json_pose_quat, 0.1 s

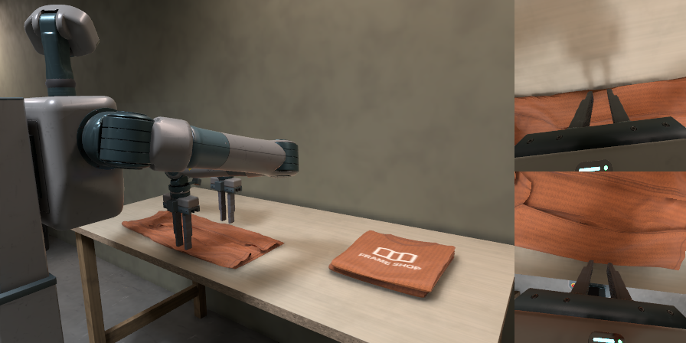R 378 -14 41, 1 1 -100, -1 -100 -1, 33. L 650 47 42, 0 1 -100, -2 -100 -1, 34. Base. Camera -356 -938 503, 76 62 -19, 63 -78 -3
{"right": {"position": [0.378, -0.014, 0.041], "rotation": [0.005, -1.000, 0.006, -0.004], "gripper": 0.033}, "left": {"position": [0.650, 0.047, 0.042], "rotation": [0.003, -1.000, 0.012, 0.001], "gripper": 0.034}, "base": [0.000, 0.000, 0.000]}

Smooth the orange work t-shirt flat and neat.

{"right": {"position": [0.382, -0.018, 0.020], "rotation": [0.003, -1.000, 0.004, -0.003]}, "left": {"position": [0.649, 0.044, 0.022], "rotation": [0.001, -1.000, 0.011, 0.000]}, "base": [0.000, 0.000, -0.001]}
